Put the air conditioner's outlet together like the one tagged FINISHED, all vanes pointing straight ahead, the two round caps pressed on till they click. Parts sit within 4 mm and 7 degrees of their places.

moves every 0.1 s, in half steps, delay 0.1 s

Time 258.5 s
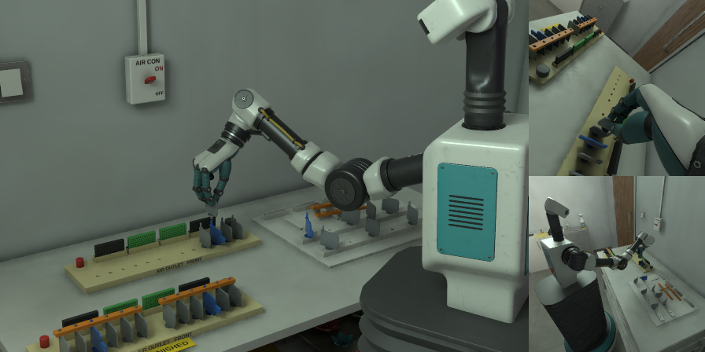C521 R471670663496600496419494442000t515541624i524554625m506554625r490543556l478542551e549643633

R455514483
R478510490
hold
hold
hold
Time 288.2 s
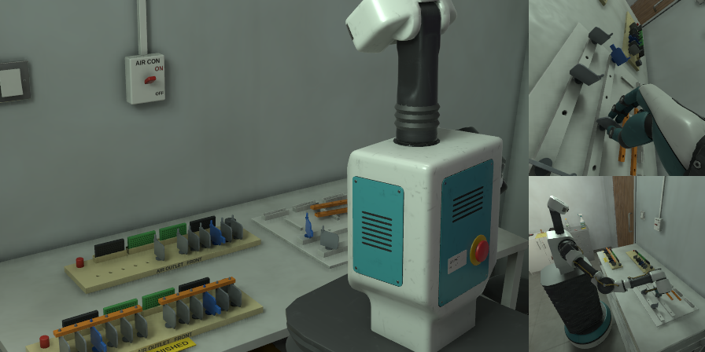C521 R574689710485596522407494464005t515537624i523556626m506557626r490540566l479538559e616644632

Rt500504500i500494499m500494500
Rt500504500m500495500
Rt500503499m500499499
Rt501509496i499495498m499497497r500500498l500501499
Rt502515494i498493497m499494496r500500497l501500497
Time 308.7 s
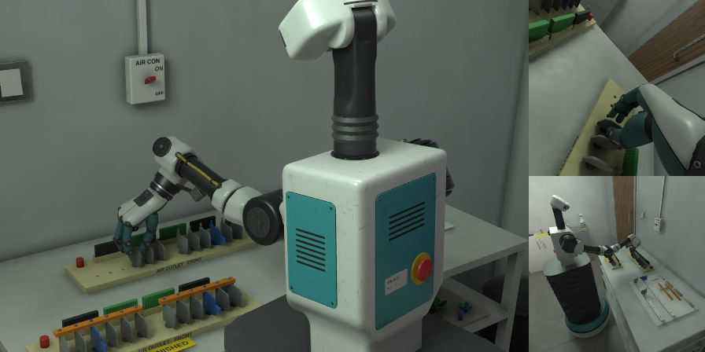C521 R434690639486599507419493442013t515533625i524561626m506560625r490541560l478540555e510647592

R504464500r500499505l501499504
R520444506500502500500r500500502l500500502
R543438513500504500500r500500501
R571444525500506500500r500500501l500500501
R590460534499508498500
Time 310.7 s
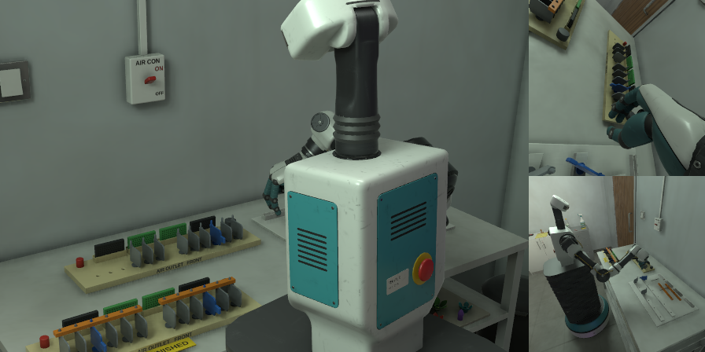C521 R521678675491599513403494477012t515533624i524560626m506560625r490540566l478539560e588652612

R561514523500506500500
R539512513
R517506503
hold
R498496496
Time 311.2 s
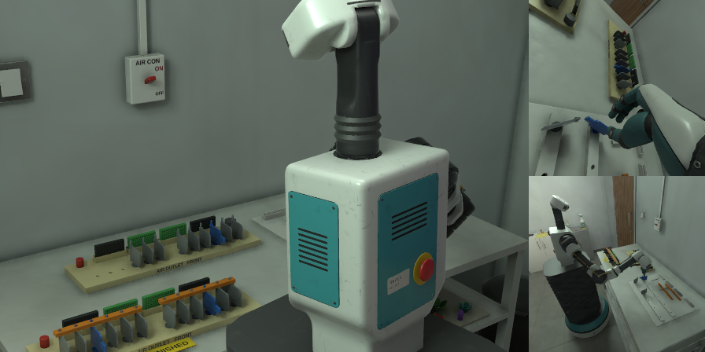C521 R532681680491599512402494481012t515533624i524560626m506560625r490540566l478539560e595649612

hold
R498504496
R498522496502502499500
R498532496
R500532496
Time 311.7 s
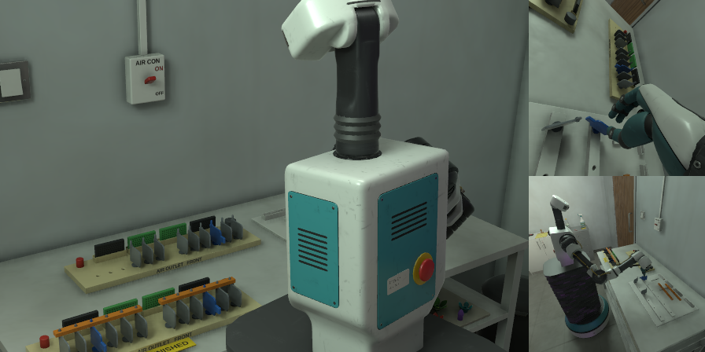C521 R532684680492599513402494481012t515533624i524560626m506560625r490540566l478539560e594651611

R501522497
hold
hold
hold
hold
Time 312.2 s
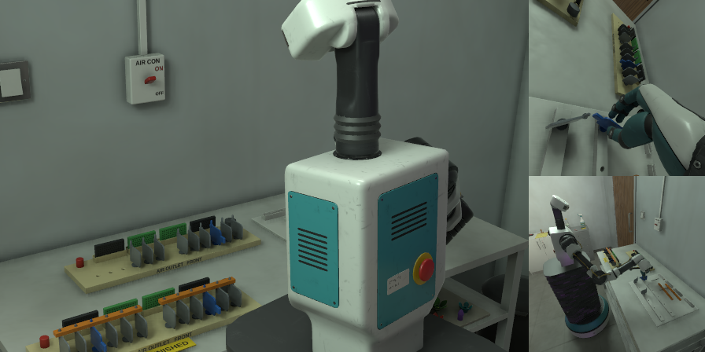C521 R532688680492599513402495481012t515533624i524560626m506560625r490540566l478539560e594652610

Rt500505500i500494500m500496500
hold
Rt500505500i500494500m500495500
Rt500505500i500494500m500495500
Rt500505500m500495500
R498488496t500502499i499497499m500499500
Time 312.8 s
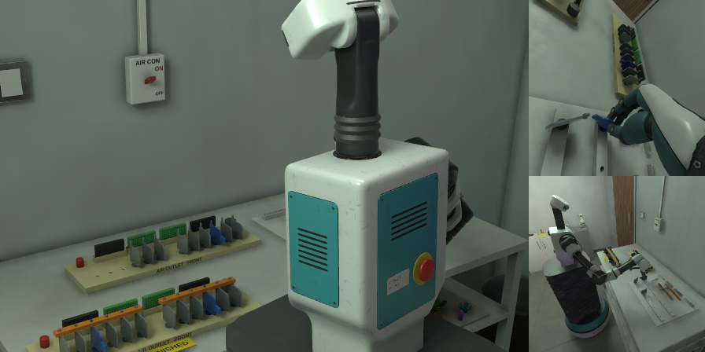C521 R532688680492599513402495481001t515538625i524553627m506555626r490540566l478539560e594652610

R498482496t501508497i498495498m500498498r500500499l501500499
R499472498t502514494i498494497m500495496r500500497l501500497
R498468496t503519493i499495498m500493496
R479470488i499496498r500500497l501500497
R454476477500496500500i499496498r500500497l501500497
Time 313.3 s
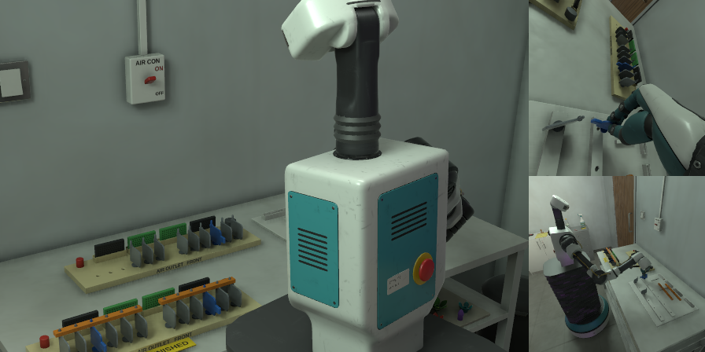C521 R532683680492599513402495481000t514538624i523550625m507554625r490540563l479539557e594650611

R428480467500494500500t503517494i499496498
R412480461499492498500i499496498r500500497l500500498
R403482456499490498500
R398482454500488500500r500501497l500500498
R398484454501486502500
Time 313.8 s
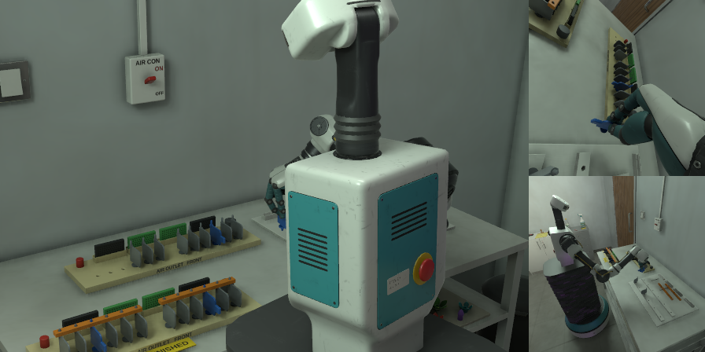C521 R514679672492599512403495476000t514538625i523550625m507554625r490540560l479539554e579657611

R398484454500486500500
R400484453500486500500t504517494r500501498l500501499
R398484454500486500500
R398484454500486500500
R398484454500484500500i499497498r499501499l500501499
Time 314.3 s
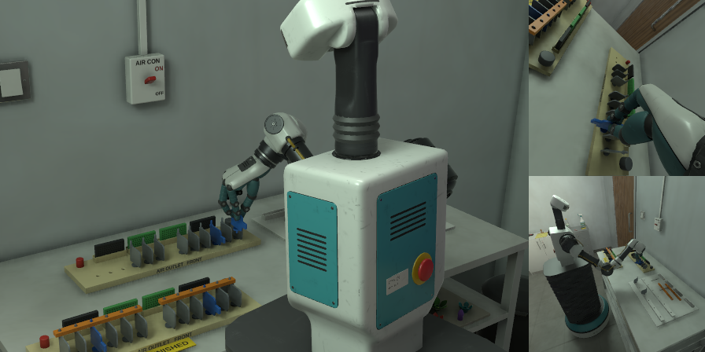C521 R484676659490599511407495463000t514538625i523550625m507554625r490542557l479540552e546662605

R400484453500484500500
R398482454500486500500
R398484454502486499500
R397484452503486501500
R397484452501488502500
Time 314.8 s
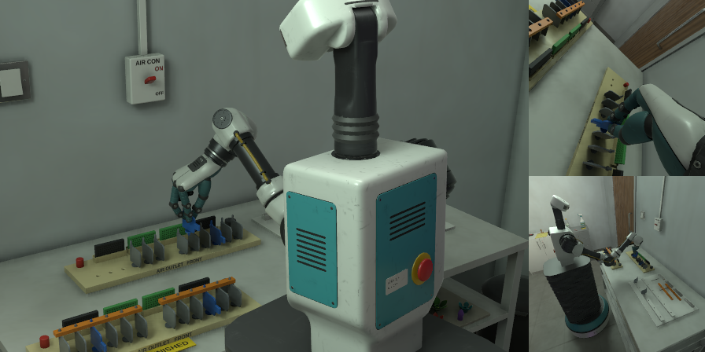C521 R458673648489599509413495450000t514538625i523550625m507554625r490542556l478541551e521655597

R401484455500488500500
R404488458500490500500
R414492460501492502500
R432500467501494502500t504518493r500501500l500501500
R452506476
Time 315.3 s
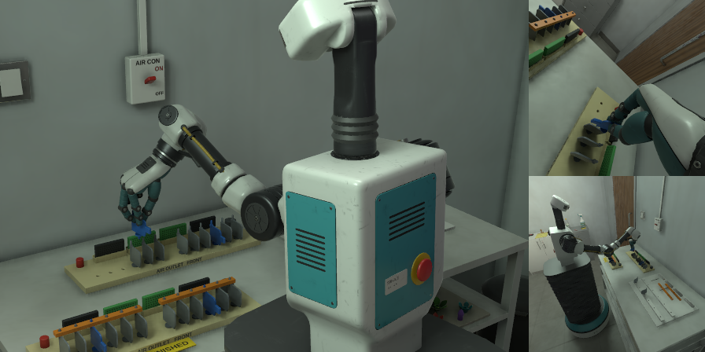C521 R433671637488599508418495443000t514538625i523550625m507554625r490542556l478541551e506642592

R475504487
hold
R501496497
hold
R501500497
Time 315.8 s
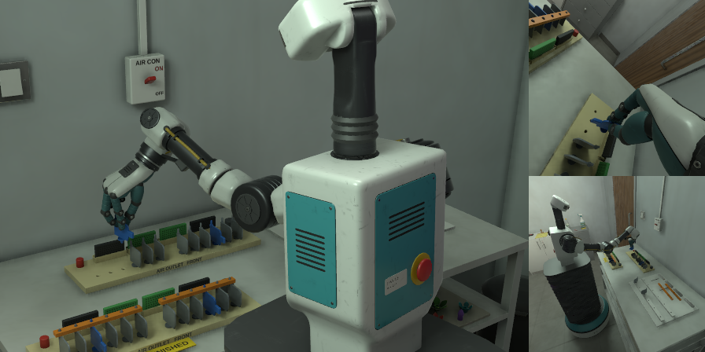C521 R428672635488599508419494442000t514539624i523550625m507554625r490543556l478542551e505640591

R500508496497512499500
R500518496496524500500
R500532496495530498500
R500540496497528497500
R500548496497520499500
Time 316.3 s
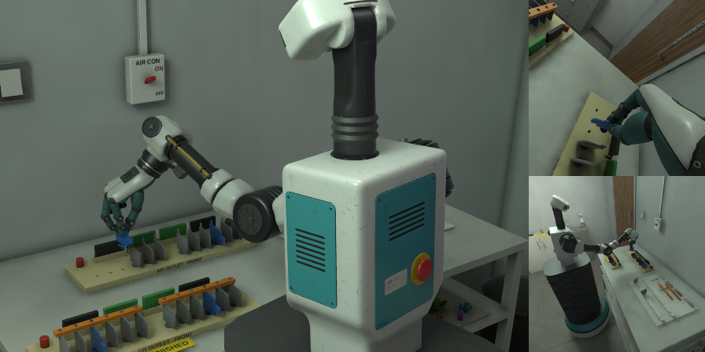C521 R428677635490599507410494456000t514539624i523550625m507554625r490543556l478542551e506647587

R500548496
R501540497
R501526497
R501516497
R501512497
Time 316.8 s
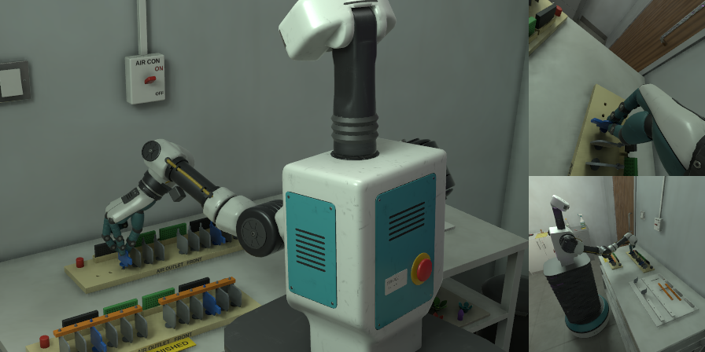C521 R428687634490599506408493462000t514539624i523550625m507554625r490543556l478542551e507650586

R501506497t505518493i500497498
hold
hold
Rt504513495i499500500m499495497
Rt501505499m500498499
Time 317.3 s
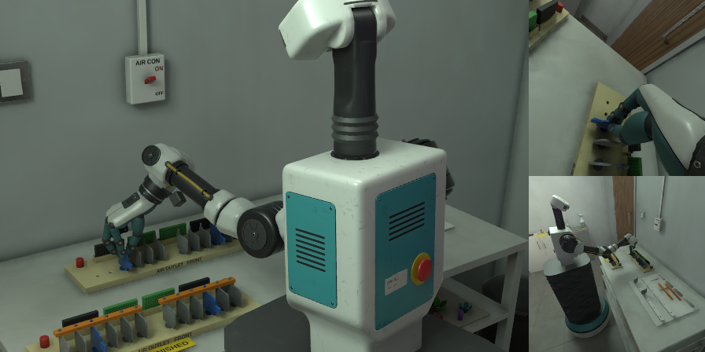C521 R428690634490599507408493462000t515539624i524550626m507554625r490543556l478542551e508651586

Rt500499500i500501500m500501500
Rt500497500i500502500m500504500
Rt500495499i500505500m500506500
Rt500494500i501513501m500507501r500498503l501498502
Rt501495500i501515500m500503501r500497504l500499503
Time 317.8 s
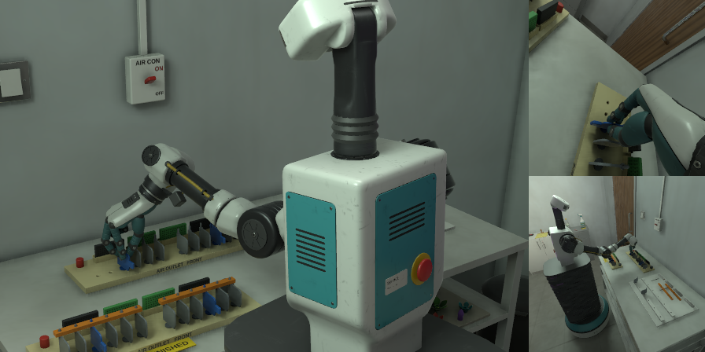C521 R429690634490599507408493462006t515534624i523551626m507559624r490543556l478542551e508651586

Rt500499500i501508499r500500505l500499504
R501494497t500502500i500501499r500500503l500499503
R503476497r500500502l501498504
R509456500r500500502
R529440507r500500502l501499503
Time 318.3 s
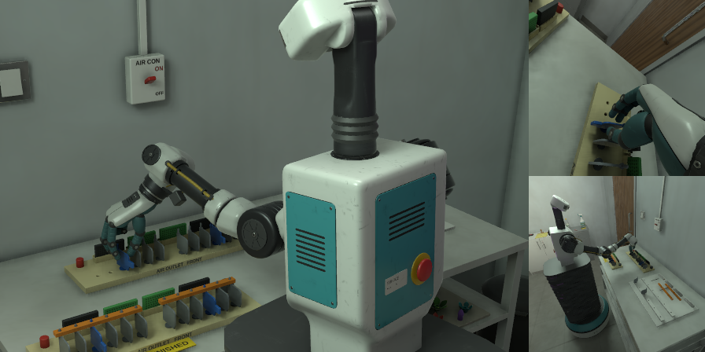C521 R429687634490599507408493462013t515533625i524561625m507561625r490541562l478539557e508651586

R556436517502498499500r500500502
R581452523r500500502
R597468531503496501500r500500502
R607484533503496501500
R607492533503496501500r500499501
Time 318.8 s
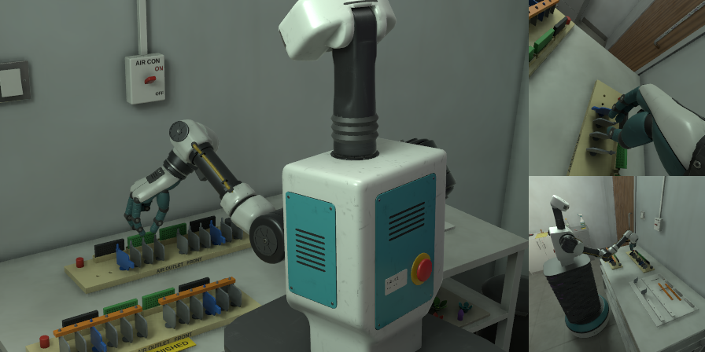C521 R447675641489599508409493460013t515533625i524560625m507561625r490541565l479538559e519658591

R610498534503494501500
R609500532503494501500
R610500534503494501500
R607500533503494501500
R607500533503494501500
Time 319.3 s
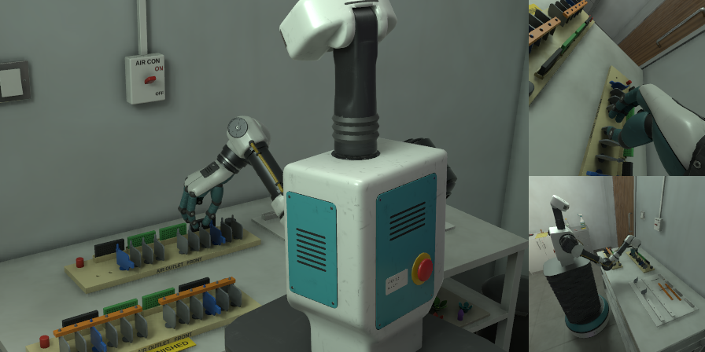C521 R475676650487599511411493455013t515533625i524560625m507561625r490540566l479538559e544665602

R607500533503494501500
R607498533503494501500
R607498533503494501500
R607500533503496501500
R609500532504496500500
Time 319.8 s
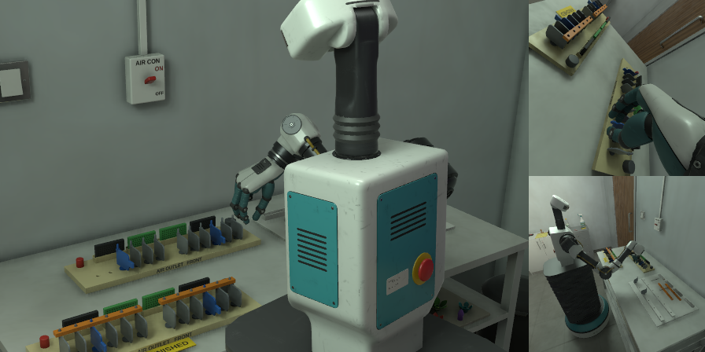C521 R503676660486598513413494450013t515533625i524560625m507561625r490540566l479538559e575660610

R609498532505494502500
R609498532503494503500
R608498535503494501500
R605500534503494501500
R607500533503494501500
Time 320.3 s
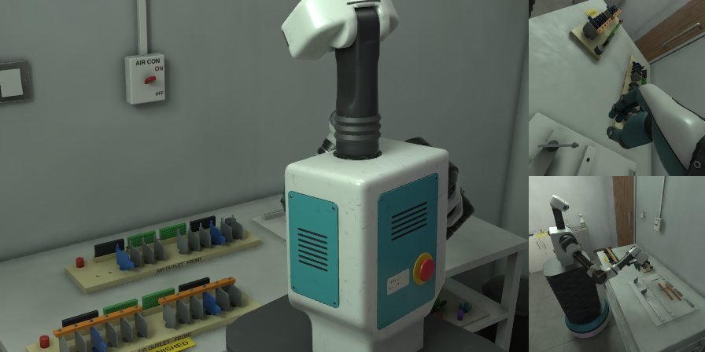C521 R528677668483597515416494447013t515533625i524560625m507561625r490540566l479538559e596648612

R609498532503496501500
R608498530504496500500
R606500531504496500500
R599502530503496501500
R588506526
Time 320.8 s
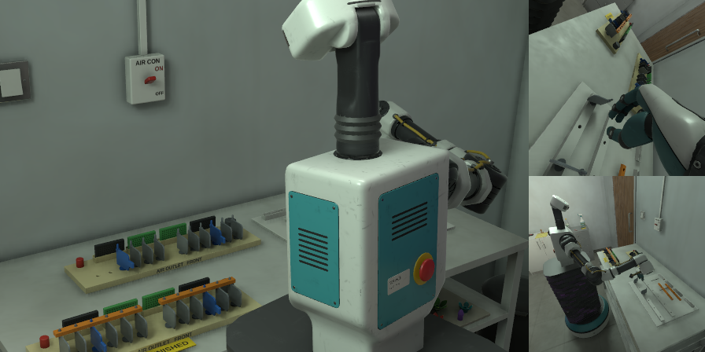C521 R559678679481597518418495442013t515533625i524560625m507561625r490540566l479538559e609633612

R570510519502498499500
R550514513502498499500
R526508504
R508502499
hold
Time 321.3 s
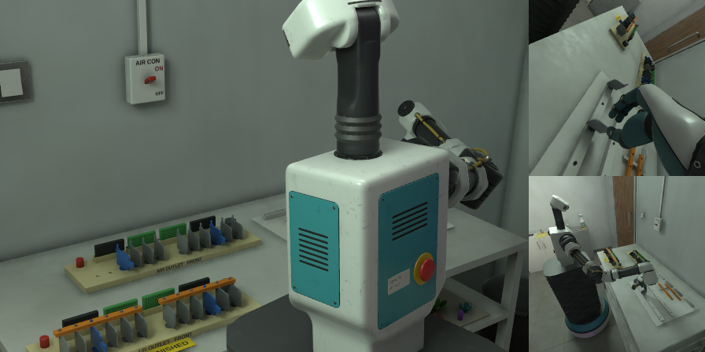C521 R572681684480596518419494441013t515533625i524560625m507561625r490540566l479538559e607633614

hold
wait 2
R499496494
hold
R499494494
hold
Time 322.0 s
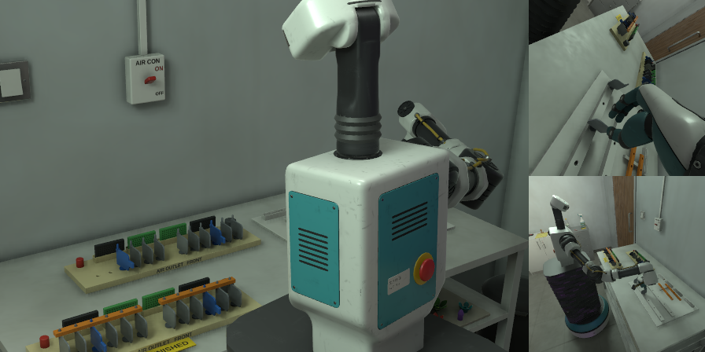C521 R572681684481596518419495441013t515533625i524560625m507561625r490540566l479538559e607633613

hold
hold
R498514496
R496530495
R496536495
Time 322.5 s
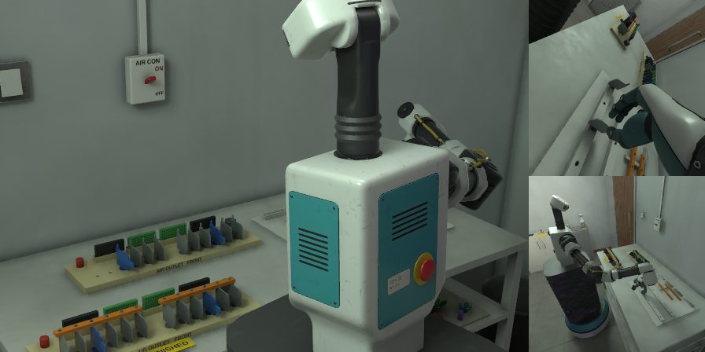C521 R572683684480596518419495441013t515533625i524560625m507561625r490540566l479538559e607634613

R500528496
R500514496
hold
hold
hold
Rt500506500i500495500m499495500
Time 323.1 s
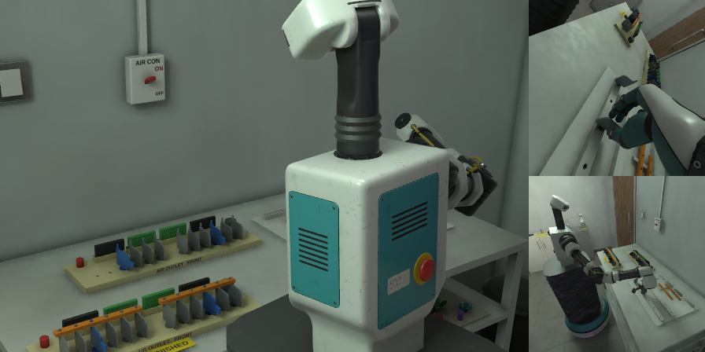C521 R572688684481596518419495441013t515533625i524560625m507561625r490540566l479538559e605637613

hold
Rt500506500i500494500m500495500
Rt500505500i500494500m500495500
R500492496t500505500i500495500m500495500
R500484496t501505498i499498499m500498499
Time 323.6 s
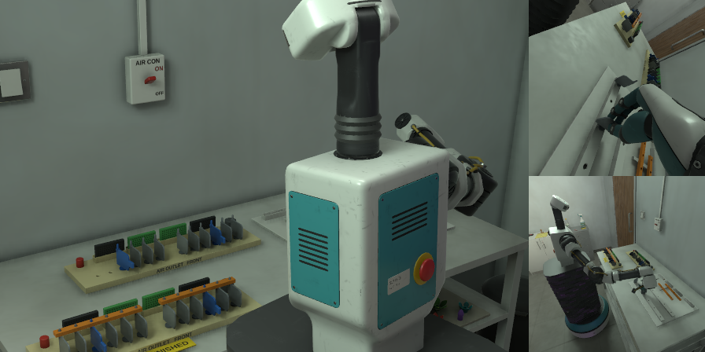C521 R572688684481596518419495441000t515539625i524554626m506554626r490540566l479538559e605637613

R500476496t501512495i498496497m500497497r500500498l500501499
R500468496t502517493i498494497m499494496r500500497l501500497
R495460494i498493497m499493496r500500497l501501497
R482450490500500500500i499492497r500500497
R461448482r500500497l501500498
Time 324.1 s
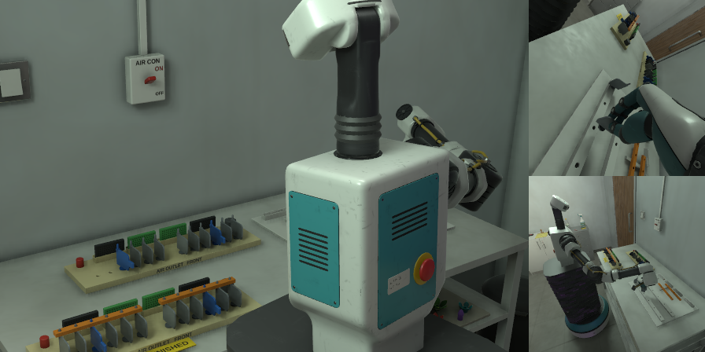C521 R571682683481596518419495441000t515541624i523554626m506555625r490540563l479539556e607634613

R432452471r500500497l500500498
R408464462i498492497r500500497l500500498
R399476460
R392486459r500501497l500501498
R392492459
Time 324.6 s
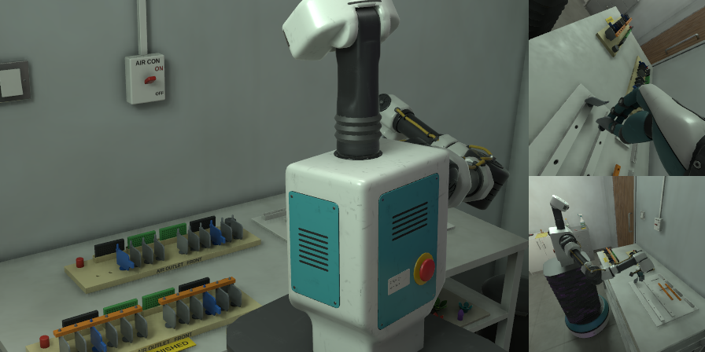C521 R548673675481597518419495441000t515541624i524554625m506555625r490540558l479540553e608635612

R392492459
R392492461r500501499l500501499
R392492461
R392494459
R394494460r499501499l500501499
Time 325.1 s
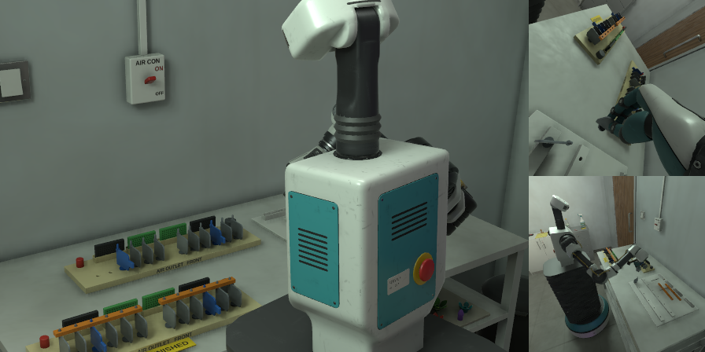C521 R520672665481597518419495441000t515541624i524554625m506555625r490542557l478541551e591651612

R394492460
R392492459
R392492459
R392494459
R393494458
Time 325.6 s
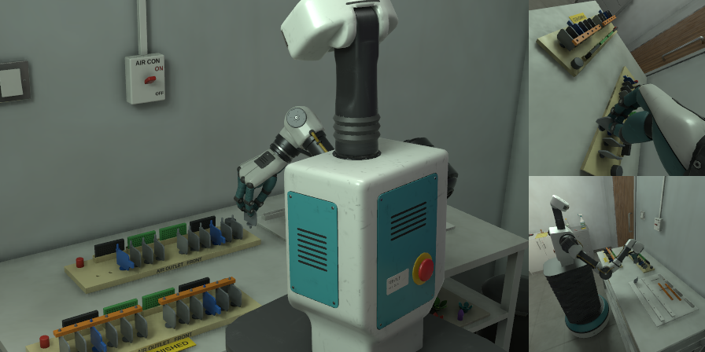C521 R495671656481597518419495441000t515541624i524554625m506555625r490542556l478542551e567661609

R394494460
R394492460
R392492459
R392492461
R394492460
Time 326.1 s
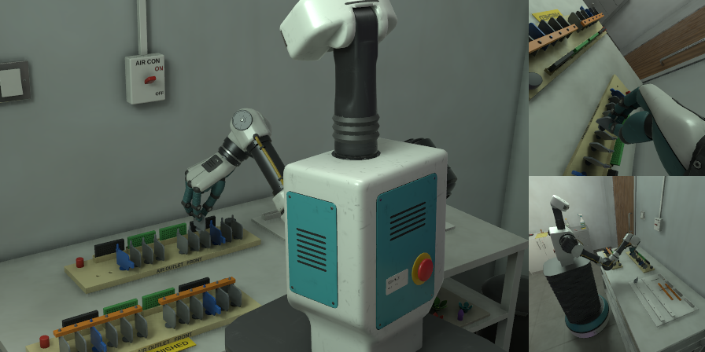C521 R467670646481597517419495441000t515541624i524554625m506555625r490542556l478542551e536663599

R394492460
R394494460
R394494460
R399496460
R405496464
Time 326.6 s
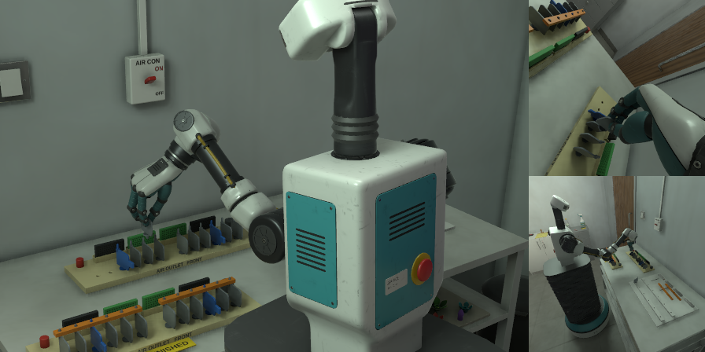C521 R439670636481597517419495441000t515541624i524554625m506555625r490542556l478542551e513655589

R418502469
R438510475
R464512483501500502500
R486504493
hold
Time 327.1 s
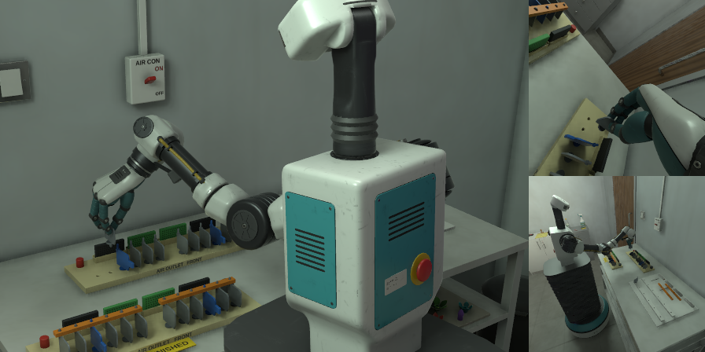C521 R423672629481597518419495441000t515541624i524554625m506555625r490542556l478542551e503646584

hold
hold
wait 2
R500498500
hold
hold
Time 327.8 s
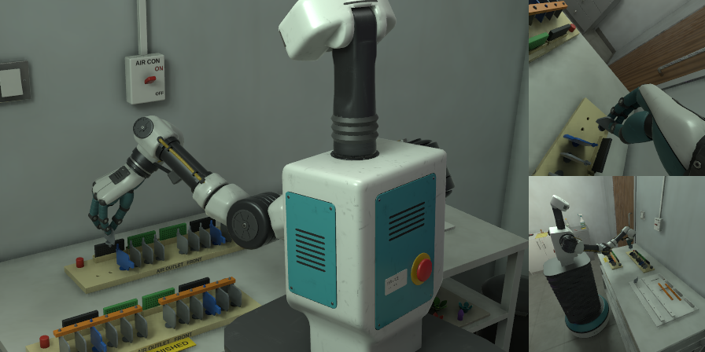C521 R423672630480596518419495441000t515541624i524554625m506555625r490542556l478542551e503646584

hold
R501518497497502503500
R499540498496506506500
R501560497
R499558498
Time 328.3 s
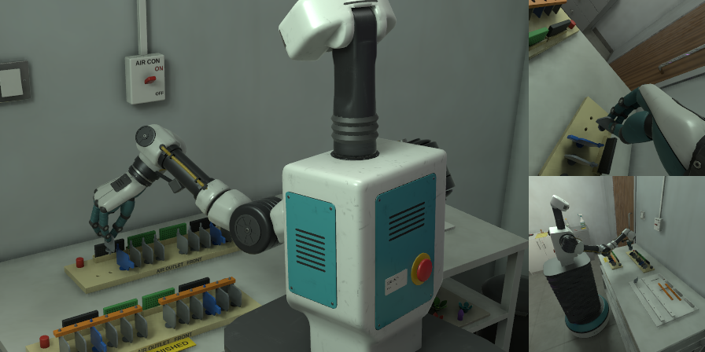C521 R422678630478596516418491443000t515541624i524554625m506555625r490542556l478542551e504648583

R501550497500500500500
R501536497i498491497r500501500
R501526497
R501518497
hold
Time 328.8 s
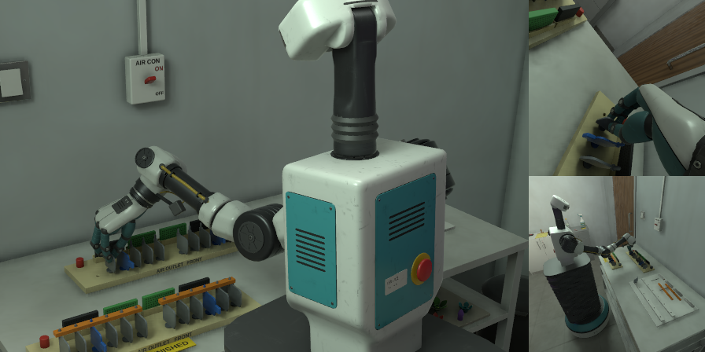C521 R422690630478596516418491443000t515541624i524553626m506555625r490543556l478542551e506651583

hold
hold
Rt502511496i498494497m500495498
Rt501504499i499498499m500498499
Rt500499500i500501500m500501500
Rt500497500i500503500m500503500
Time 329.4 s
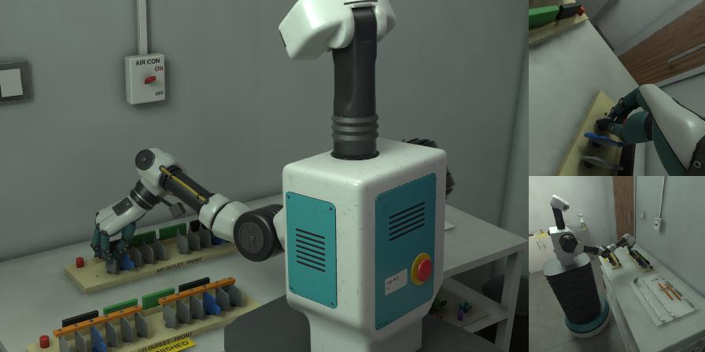C521 R423690630478596516418491443000t515540624i524554625m506555625r490543556l478542551e506651583

Rt500495500i500505500m500505500
Rt500494500i500507500m500506500r500498504l500498503
Rt500496500i500505500m500503500r500499503l500499503
Ri500502500r500498507l501498506
R501494497r500500504l501499503
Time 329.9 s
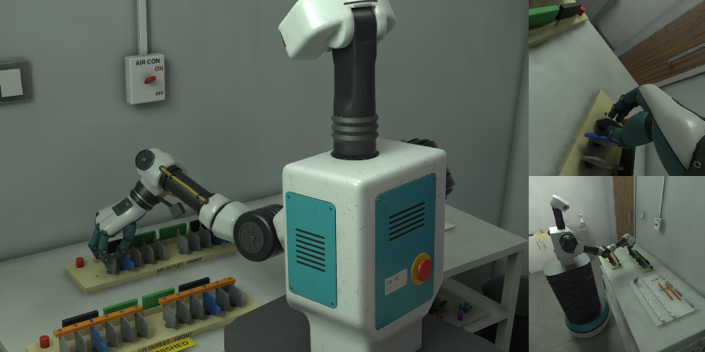C521 R423690630478596516418491443013t514533624i524561625m506561625r490542559l478541553e506651583

R504476498r500500504l501498503
R511456500r500500502l501499503
R531440506500498500500r500500502
R554440513r500500502
R579450519500494500500
